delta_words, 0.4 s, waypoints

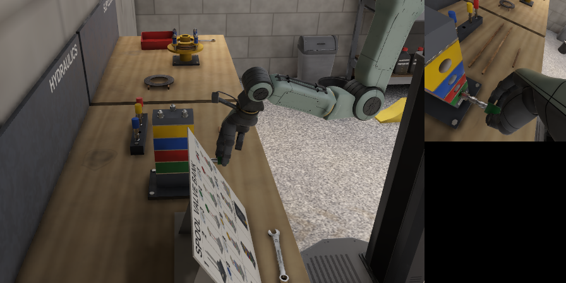R 37 647 1018, -22 91 -35, -8 34 94, 17, tips 20 37 148, 31 74 150, 8 73 149, -13 52 67. Base. Camera 733, 0 50 87, 100 -1 0

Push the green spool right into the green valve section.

R left 46 up 1 near 4 tipaway 0 close 15t502523493i498487496m499488495r500500500 B500500500
